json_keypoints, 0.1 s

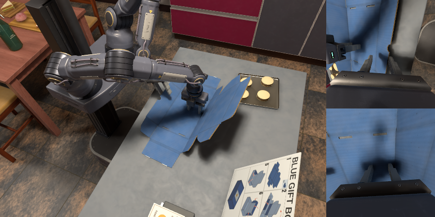R 553 31 865, 0 1 -100, 100 2 0, 44. L 392 36 908, 45 -5 -89, -89 -3 -45, 46. Base. Camera 830 -576 1759, -37 48 -79, 86 50 -10
{"right": {"points": [552.3, 29.9, 984.9, 520.8, 30.0, 864.7, 584.8, 31.1, 865.0]}, "left": {"points": [337.9, 42.0, 1014.8, 362.1, 34.7, 892.9, 421.4, 36.6, 922.7]}, "base": [0.0, 0.0, 0.000]}

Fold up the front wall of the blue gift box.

{"right": {"points": [548.7, 22.9, 969.0, 515.7, 27.1, 849.2, 580.6, 28.8, 849.0]}, "left": {"points": [351.7, 60.2, 1026.2, 379.0, 44.9, 905.8, 436.8, 47.9, 936.3]}, "base": [0.1, 0.0, 0.000]}
